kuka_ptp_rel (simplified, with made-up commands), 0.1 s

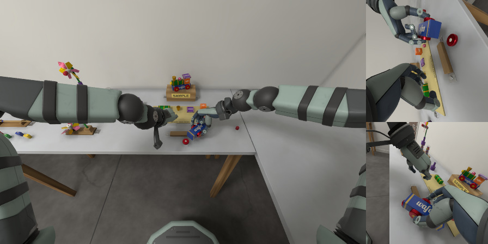R joints 134 35 41 105 10 -28 -37, 484 -61 58, -31 34 -89, 74 68 0, 28, tips 12 11 104, 13 66 105, 6 38 53, -8 36 47. L joints 137 23 52 118 41 15 -61, 521 74 52, 41 30 -86, -60 80 -1, 23, tips 14 -15 91, 13 -64 91, 6 -37 62, -8 -34 56. Torso joints 541. Base. Head 0 47. Camera 134 -1 474, 68 0 -73, 0 -100 0

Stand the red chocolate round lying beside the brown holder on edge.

R: PTP_REL {A1 -0.83, A2 -0.16, A3 -0.83, A4 -2.41, A5 -1.04, A6 -4.62, A7 -3.69}
R: GRIP(13.5)
L: PTP_REL {A1 0.25, A2 -3.45, A3 1.28, A4 1.58, A5 0.86, A6 2.08, A7 2.31}
